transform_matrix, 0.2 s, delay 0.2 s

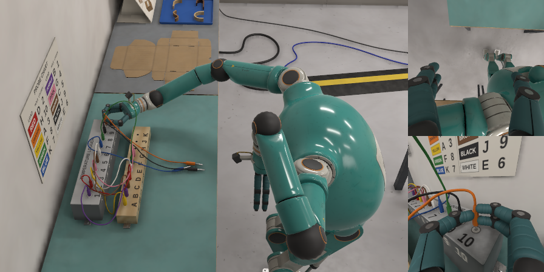R 798 -224 125, 80 60 2, 60 -80 2, 3, tips 0 -11 130, 12 8 131, -12 9 131. L 224 291 350, 0 0 -100, 0 -100 0, 126, tips 0 75 145, 12 -74 147, -12 -74 147. Base. Camera 344 1255 1449, 3 -73 -69, -100 -4 0
right matrix: -0.025 0.603 0.797 0.798 0.007 -0.798 0.603 -0.224 1.000 0.021 0.016 0.125; gripper: 0.003; thumb: 0.000 -0.011 0.130; index: 0.012 0.008 0.131; middle: -0.012 0.009 0.131
left matrix: 1.000 0.000 -0.003 0.224 0.000 -1.000 -0.005 0.291 -0.003 0.005 -1.000 0.350; gripper: 0.126; thumb: 0.000 0.075 0.145; index: 0.012 -0.074 0.147; middle: -0.012 -0.074 0.147
base: 0.000 0.000 0.000

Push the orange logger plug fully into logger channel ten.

right matrix: -0.018 0.603 0.798 0.798 0.008 -0.798 0.603 -0.225 1.000 0.018 0.010 0.109; gripper: 0.000; thumb: 0.000 0.009 0.114; index: 0.012 -0.008 0.120; middle: -0.012 -0.008 0.120
left matrix: 1.000 0.000 -0.004 0.224 0.000 -1.000 -0.005 0.291 -0.004 0.005 -1.000 0.350
